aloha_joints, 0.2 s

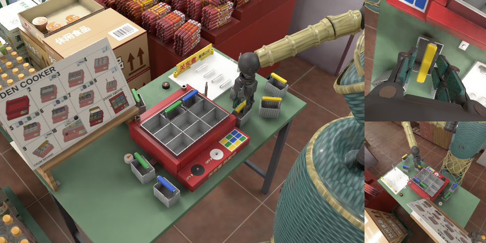R joints 126 70 41 127 -90 -71 -36, 555 -368 89, -1 0 -100, 100 -4 -1, 42. Torso joints 666. Base. Camera 79 664 1233, 41 -52 -75, -79 -61 0
[2.191, 1.224, 0.708, 2.220, -1.568, -1.240, -0.628, 0.38, 0.666, 0.000, 0.000, 0.000]

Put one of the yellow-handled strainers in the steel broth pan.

[2.192, 1.224, 0.707, 2.223, -1.573, -1.240, -0.624, 0.38, 0.666, 0.000, 0.000, 0.000]
